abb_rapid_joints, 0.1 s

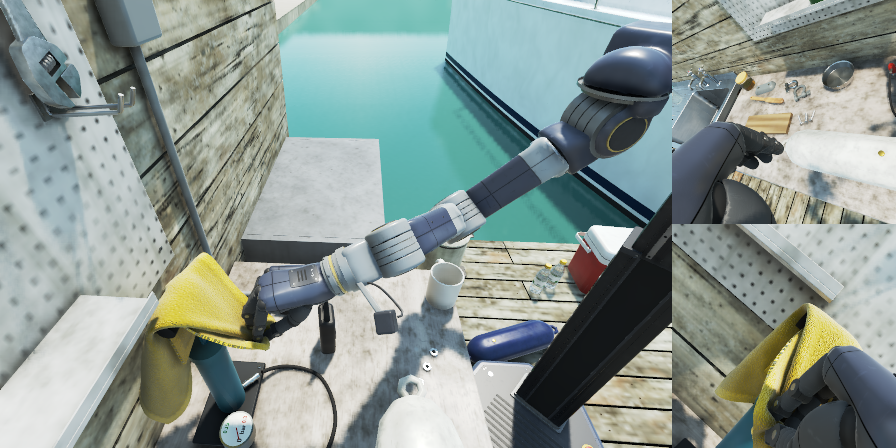R joints 33 52 -41 69 -9 -56 44, 723 -379 1135, 43 -25 -87, 76 -43 50, 0, tips 16 38 124, 22 53 126, 3 50 125, -12 48 122, -28 50 109. L joints 5 113 -57 78 68 -116 64, 473 -14 1407, 0 0 -100, -100 0 0, 96, tips 15 12 123, 21 -106 124, 4 -106 125, -13 -107 122, -28 -104 102. Torso joints 721. Camera 820 -91 1575, -50 -59 -63, -75 66 -1
T_ROB_R: MoveAbsJ [32.5,51.7,-41.1,69.4,-9.4,-56.2,43.8], vmax, fine, tool0;
T_ROB_R: g_MoveTo 0.0;
T_ROB_R: Set_thumb [16.0,38.2,123.8];
T_ROB_R: Set_index [21.8,53.1,126.5];
T_ROB_R: Set_middle [3.2,49.6,124.7];
T_ROB_R: Set_ring [-12.4,48.1,121.8];
T_ROB_R: Set_little [-28.2,50.2,109.4];
T_ROB_L: MoveAbsJ [5.0,112.9,-56.5,78.0,68.0,-115.6,64.4], vmax, fine, tool0;
T_ROB_L: g_MoveTo 96.0;
T_ROB_L: Set_thumb [15.0,12.0,123.1];
T_ROB_L: Set_index [21.1,-105.6,124.2];
T_ROB_L: Set_middle [4.0,-106.2,125.3];
T_ROB_L: Set_ring [-12.6,-106.9,121.5];
T_ROB_L: Set_little [-28.2,-104.4,102.2];
Set_torso [721.2];

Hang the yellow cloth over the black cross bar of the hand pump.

T_ROB_R: MoveAbsJ [32.5,51.8,-41.1,69.3,-9.3,-56.3,43.7], vmax, fine, tool0;
T_ROB_R: g_MoveTo 8.2;
T_ROB_R: Set_thumb [15.0,28.2,123.8];
T_ROB_R: Set_index [20.8,65.1,125.5];
T_ROB_R: Set_middle [4.2,64.6,124.7];
T_ROB_R: Set_ring [-13.4,70.1,123.8];
T_ROB_R: Set_little [-28.2,71.2,110.4];
